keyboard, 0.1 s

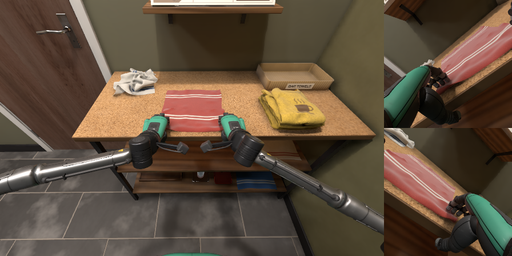R 118 458 399, -1 91 42, -4 -42 91, 66, tips 15 6 124, 21 87 125, 4 87 125, -12 88 122, -28 90 109. L -103 460 397, 2 90 43, -5 43 -90, 68, tips 15 -5 124, 21 -88 125, 4 -89 125, -13 -89 122, -28 -91 109. Base. Head 0 38. Camera 1257, 0 74 68, 100 0 0

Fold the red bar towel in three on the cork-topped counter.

R> r1 s1 x7 thumb 0 6 0 index 0 -6 0 middle 0 -5 0 ring 0 -5 0 little 0 -5 0 L> r1 s1 x8 thumb 0 -7 0 index 0 7 0 middle 0 5 0 ring 0 5 0 little 0 4 1
